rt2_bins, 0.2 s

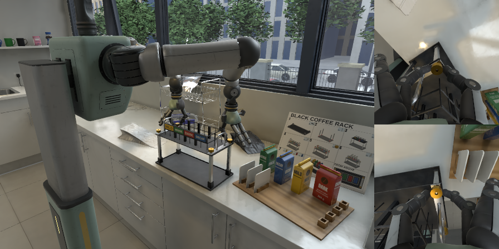R 548 -279 205, 0 0 -100, -6 -100 0, 22, tips 0 -22 144, 23 97 134, 0 18 146, -23 98 133. L 537 79 204, 0 0 -100, 81 -58 0, 21, tips 0 21 145, 23 -98 133, 0 -18 146, -23 -99 133. Base. Camera -325 -874 661, 66 67 -34, 71 -71 -2

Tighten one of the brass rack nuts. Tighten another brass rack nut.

0 128 128 128 128 128 130 247 128 134 126 128 124 132 128 119 125 128 120 135 128 128 128 128 128 130 249 128 122 126 128 134 133 128 137 125 128 132 132 128 128 128
